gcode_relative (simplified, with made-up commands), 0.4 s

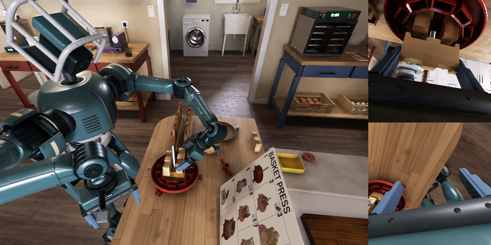R 385 -272 1003, 1 1 -100, -57 -82 -1, 106. L 441 40 912, -62 -17 -76, 27 -96 0, 95. Base. Camera 665 -440 1504, -31 73 -61, 93 38 -2

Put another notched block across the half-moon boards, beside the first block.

T2 G91 G1 X-0.9 Y-1.1 Z-9.5 A0.0 B0.0 C0.0 S82.0
